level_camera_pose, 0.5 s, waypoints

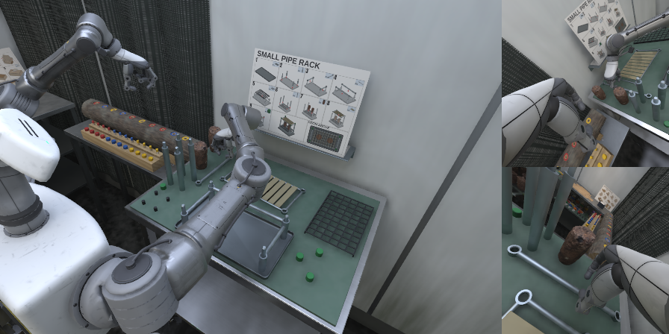R -88 685 987, 0 100 0, -85 0 53, 11, tips 16 31 122, 18 70 124, 7 47 80, -11 44 71. L -379 410 993, 0 100 0, -87 0 -50, 21, tips 16 -25 122, 17 -77 124, 6 -47 80, -11 -44 72. Base. Camera 745, 3 60 80, 100 -4 0
R478671497500600500415500553011t500500500i500500500m500500500r500500500 L405602498500600500413500450021t500500500i500500500m500500500r500500500 B500500500

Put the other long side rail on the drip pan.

R475683494500600500415500553012i500499500 L405602498500600500413500450020t500500501m500501500
